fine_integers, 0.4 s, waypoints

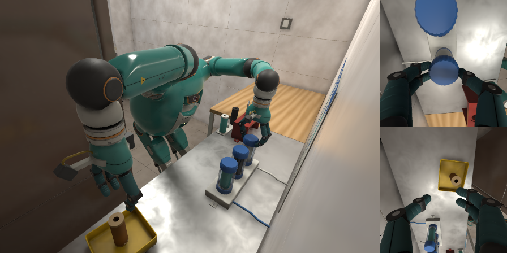R 424 -643 235, 1 -1 -100, -100 3 -1, 49, tips 0 -33 145, 12 32 146, -12 33 146. L 530 -132 150, 0 0 -100, -98 19 0, 47, tips 0 34 145, 12 -31 146, -12 -30 146. Base. Camera 678 -773 565, -48 70 -52, 80 59 5
42374,-64318,23479,-21863,22550,-129,4868,0,-3342,14525,1151,3218,14645,-1152,3253,14643,52988,-13239,15002,-19927,24241,25,4732,0,3426,14488,1152,-3079,14610,-1152,-2953,14580,0,0,0

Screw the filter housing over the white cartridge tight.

42402,-64373,23431,-21861,22548,-120,4956,0,-3388,14519,1152,3204,14645,-1151,3325,14640,53048,-13490,14938,-10933,29380,23,4043,0,3541,14489,1152,-3180,14611,-1152,-3053,14581,-57,30,1
